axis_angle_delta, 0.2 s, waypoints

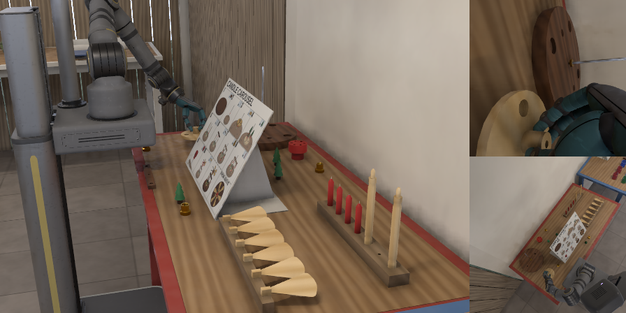R 336 174 61, 0 -52 -85, 100 0 0, 14, tips 14 26 104, 20 53 105, 5 52 105. Base. Camera 45 -1600 594, 22 92 -34, 97 -24 -2

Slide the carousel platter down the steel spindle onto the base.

position: 2.5 -0.4 5.3; rotation: -0.92 0.04 -0.39 0.2; gripper: 0.0; thumb: 0.1 1.8 -0.6; index: -0.2 -0.9 -0.3; middle: 0.0 -1.0 -0.4
base: 0.0 0.0 0.0
